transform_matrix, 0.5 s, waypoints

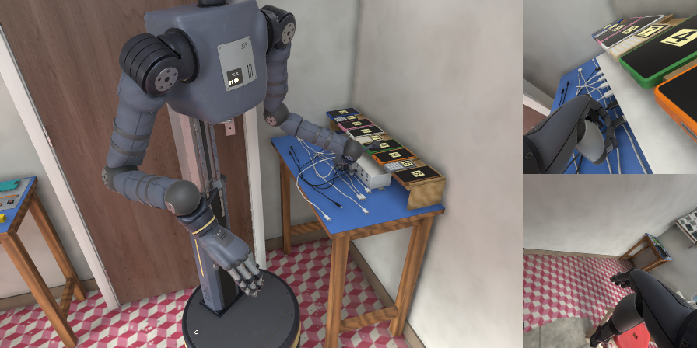R 340 -301 209, 0 0 -100, 99 17 0, 96, tips 15 -12 123, 21 106 124, 4 106 125, -13 107 122, -28 104 102. L 232 493 17, 8 19 -98, 80 -60 -5, 0, tips 18 -37 107, 19 -52 109, 7 -44 74, -10 -40 66, -22 -39 59. Base. Camera 752 -673 830, -55 64 -54, 78 62 -5
right matrix: -0.171 0.985 -0.003 0.340 0.985 0.171 -0.002 -0.301 -0.002 -0.003 -1.000 0.209; gripper: 0.096; thumb: 0.015 -0.012 0.123; index: 0.021 0.106 0.124; middle: 0.004 0.106 0.125; ring: -0.013 0.107 0.122; little: -0.028 0.104 0.102
left matrix: 0.600 0.795 0.085 0.232 0.773 -0.604 0.195 0.493 0.206 -0.051 -0.977 0.017; gripper: 0.000; thumb: 0.018 -0.037 0.107; index: 0.019 -0.052 0.109; middle: 0.007 -0.044 0.074; ring: -0.010 -0.040 0.066; little: -0.022 -0.039 0.059
base: 0.000 0.000 0.000

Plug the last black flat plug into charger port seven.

right matrix: -0.171 0.985 -0.003 0.340 0.985 0.171 -0.002 -0.300 -0.002 -0.003 -1.000 0.209
left matrix: 0.600 0.795 0.085 0.232 0.773 -0.604 0.195 0.492 0.206 -0.051 -0.977 0.016; thumb: 0.020 -0.055 0.096; index: 0.023 -0.035 0.096; middle: 0.007 -0.044 0.071; ring: -0.010 -0.040 0.063; little: -0.021 -0.040 0.057
